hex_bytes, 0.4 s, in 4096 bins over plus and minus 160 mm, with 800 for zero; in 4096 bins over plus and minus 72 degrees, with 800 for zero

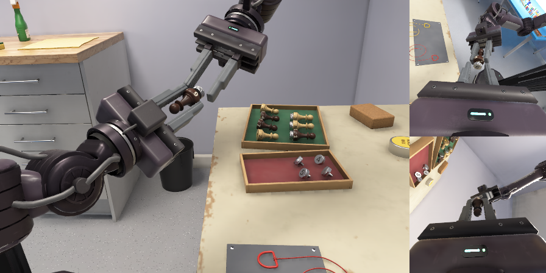R -35 159 464, 62 -14 78, -64 -67 39, 26. L -12 148 491, -52 55 -65, -85 -30 43, 31. Camera 350, -2 43 90, 100 5 0

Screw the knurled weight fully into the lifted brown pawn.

7F880380681A7EA274FFF7EE7DB8136BF924297B89
